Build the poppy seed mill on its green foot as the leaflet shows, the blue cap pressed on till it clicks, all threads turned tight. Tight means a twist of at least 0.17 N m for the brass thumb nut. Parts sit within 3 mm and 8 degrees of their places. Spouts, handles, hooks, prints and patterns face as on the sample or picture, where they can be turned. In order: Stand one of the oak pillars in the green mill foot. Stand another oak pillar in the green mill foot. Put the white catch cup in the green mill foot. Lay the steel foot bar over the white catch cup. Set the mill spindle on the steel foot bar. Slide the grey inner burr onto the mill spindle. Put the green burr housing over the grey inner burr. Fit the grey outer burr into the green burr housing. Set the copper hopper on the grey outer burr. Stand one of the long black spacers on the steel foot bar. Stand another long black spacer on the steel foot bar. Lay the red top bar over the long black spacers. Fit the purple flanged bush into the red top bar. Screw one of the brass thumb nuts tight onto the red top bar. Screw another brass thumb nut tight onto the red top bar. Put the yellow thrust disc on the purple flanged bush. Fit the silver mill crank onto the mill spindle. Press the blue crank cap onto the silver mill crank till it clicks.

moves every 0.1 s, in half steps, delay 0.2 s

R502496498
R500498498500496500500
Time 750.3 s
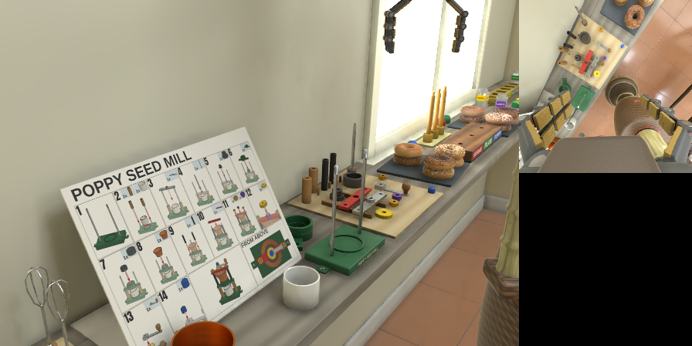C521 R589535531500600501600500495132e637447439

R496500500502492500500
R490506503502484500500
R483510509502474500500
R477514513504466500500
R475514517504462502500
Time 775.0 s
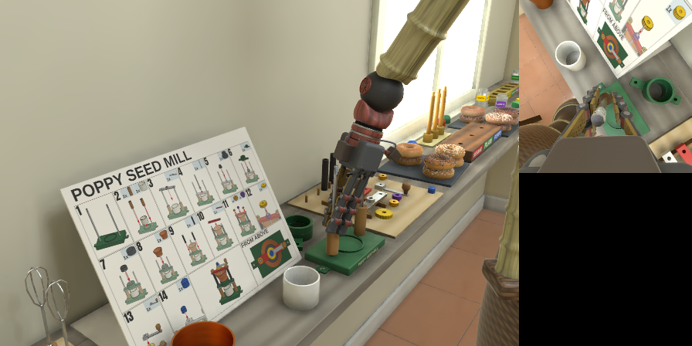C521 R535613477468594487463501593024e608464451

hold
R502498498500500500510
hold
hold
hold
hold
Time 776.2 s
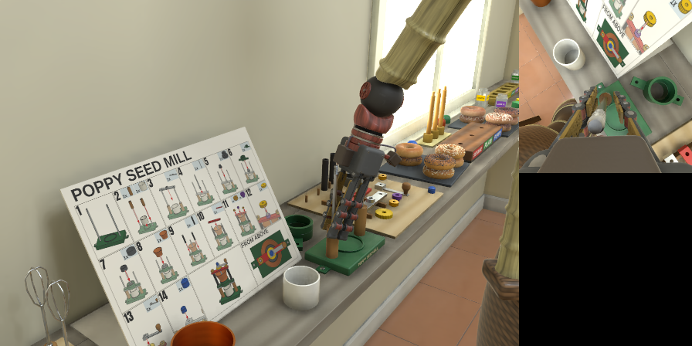C521 R535614477468594486463501593034e608464451

R502428498
R502406498
R502396498
R502392498500500498540
R506390498500500496540
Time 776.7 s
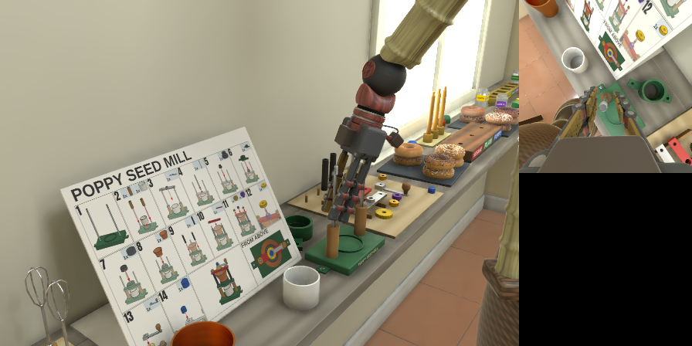C521 R535596477468594487463501593034e618456444

R518390495502500492540
R535388492505502484540
R549398489507504478540
R559418488510506475540
R561444488512506473539
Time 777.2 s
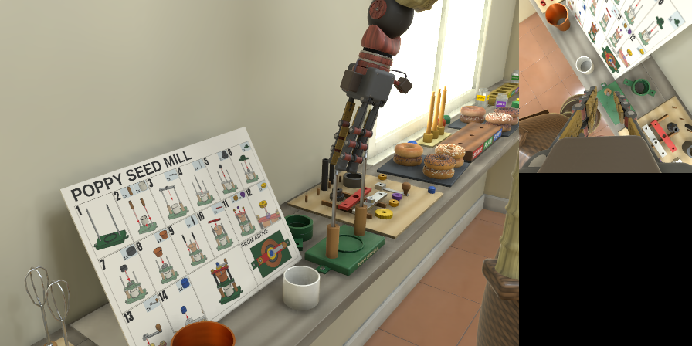C521 R541569476476597491465501594043e633449433

R561466488510506471500
R553478489508506472500
R543486491505506478500
R528490494505504486500
hold
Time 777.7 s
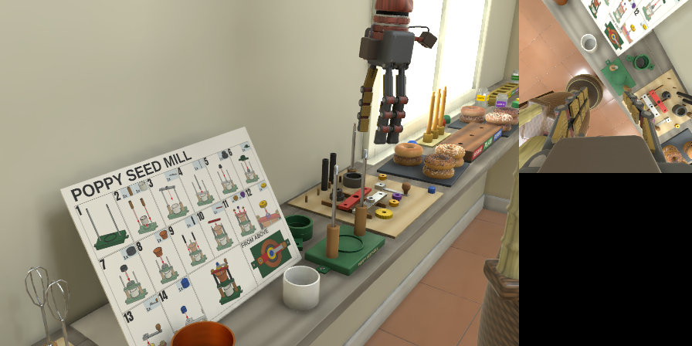C521 R554561474496600499470500595082e640447428

hold
hold
hold
hold
B499502500
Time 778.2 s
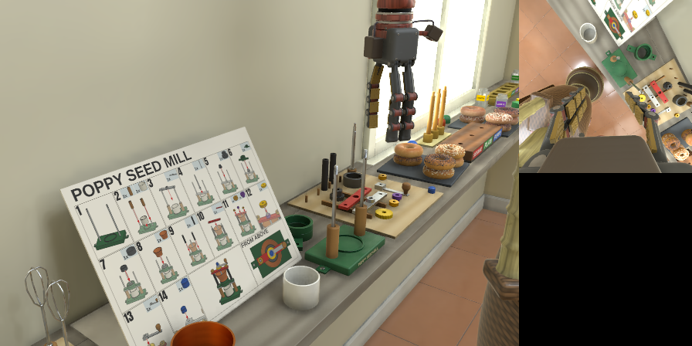C521 R556560474500600500471500596082e640447428

B495506500
B489513500
R498498494 B483520500
B479526500
B475531500
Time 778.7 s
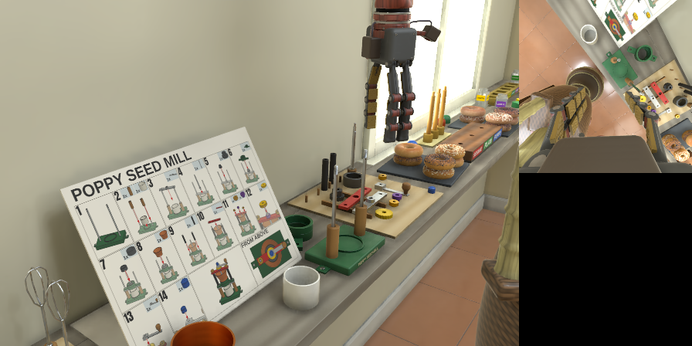C521 R553560471500600500471500596082e635447424

B471535500
B469537500
B469538500
B470537500
B472535500
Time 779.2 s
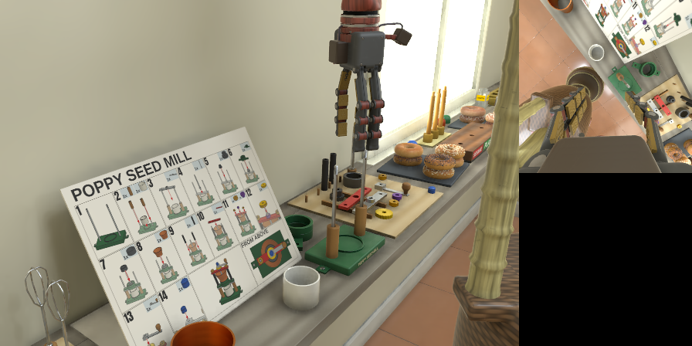C521 R533560456500600500471500596082e617447411

B475531501
B479526501
B484519500
B489513500
hold
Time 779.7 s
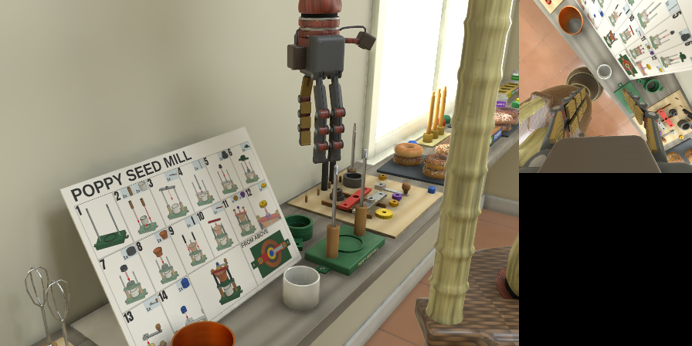C521 R518560445500600500471500596082e602447399

hold
hold
hold
hold
hold
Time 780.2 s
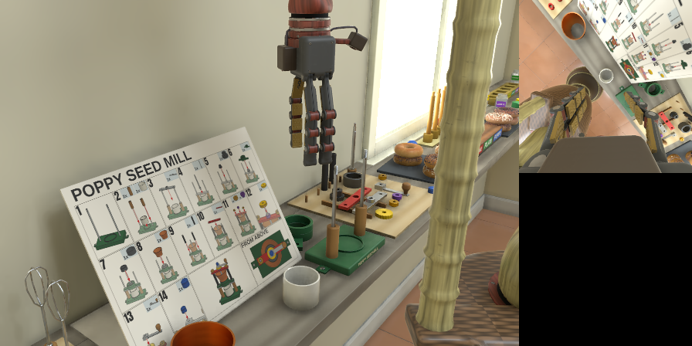C521 R517560444500600500471500596082e600447398

hold
hold
hold
R502508498
R502526498
